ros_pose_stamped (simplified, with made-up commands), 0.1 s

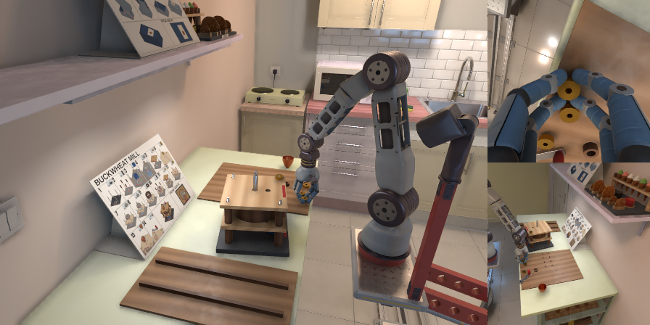R 597 -180 24, 0 0 -100, 91 40 0, 5, tips 19 -9 147, 18 12 147, -18 9 147, -18 -12 147. Base. Camera 552 1035 746, 22 -88 -43, -97 -25 1
pose: {position: {x: 0.5975, y: -0.1800, z: 0.0237}, orientation: {x: -0.546, y: -0.838, z: 0.001, w: 0.000}}
gripper: {position: 0.0053}
thumb: {thumb_x: 0.0186, thumb_y: -0.0091, thumb_z: 0.1471}
index: {index_x: 0.0184, index_y: 0.0122, index_z: 0.1467}
middle: {middle_x: -0.0184, middle_y: 0.0089, middle_z: 0.1471}
ring: {ring_x: -0.0184, ring_y: -0.0117, ring_z: 0.1467}
base: {forward: 0.0000, left: 0.0000, turn_left: 0.000}

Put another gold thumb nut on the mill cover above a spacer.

pose: {position: {x: 0.5975, y: -0.1800, z: 0.0235}, orientation: {x: -0.546, y: -0.838, z: 0.001, w: 0.000}}
gripper: {position: 0.0000}
thumb: {thumb_x: 0.0186, thumb_y: -0.0006, thumb_z: 0.1430}
index: {index_x: 0.0184, index_y: -0.0014, index_z: 0.1417}
middle: {middle_x: -0.0184, middle_y: -0.0019, middle_z: 0.1415}
ring: {ring_x: -0.0184, ring_y: 0.0020, ring_z: 0.1418}
base: {forward: 0.0000, left: -0.0001, turn_left: 0.000}
